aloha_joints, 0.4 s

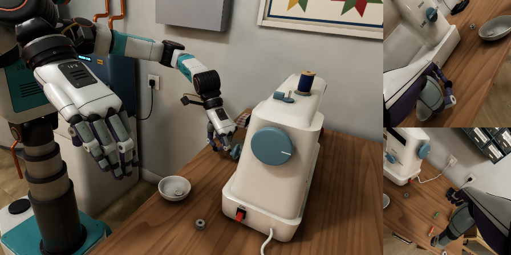R joints 85 46 -52 108 59 -98 48, 583 -194 254, 0 0 -100, 100 0 0, 93, tips 15 -10 122, 21 103 119, 4 105 123, -13 105 119, -28 101 98. L joints 75 59 -76 100 67 -52 19, 598 235 36, 0 0 -100, -90 43 0, 0, tips 18 -32 104, 18 -63 105, 7 -32 71, -8 -28 65, -17 -30 57. Torso joints 307. Camera 850 -408 470, -42 78 -46, 86 51 6
[1.302, 1.023, -1.322, 1.739, 1.166, -0.900, 0.328, 0.00, 0.018, -0.032, 0.104, 0.018, -0.063, 0.105, 0.007, -0.032, 0.071, -0.008, -0.028, 0.065, -0.017, -0.030, 0.057, 1.480, 0.804, -0.905, 1.878, 1.034, -1.706, 0.838, 1.00, 0.015, -0.010, 0.122, 0.021, 0.103, 0.119, 0.004, 0.105, 0.123, -0.013, 0.105, 0.119, -0.028, 0.101, 0.098, 0.307]

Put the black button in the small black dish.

[1.301, 1.018, -1.308, 1.745, 1.049, -0.953, 0.530, 0.00, 0.018, -0.037, 0.101, 0.020, -0.056, 0.102, 0.007, -0.032, 0.071, -0.009, -0.028, 0.064, -0.016, -0.031, 0.058, 1.479, 0.805, -0.905, 1.874, 1.033, -1.705, 0.836, 1.00, 0.015, -0.010, 0.122, 0.021, 0.103, 0.119, 0.004, 0.105, 0.123, -0.013, 0.105, 0.119, -0.028, 0.101, 0.098, 0.307]
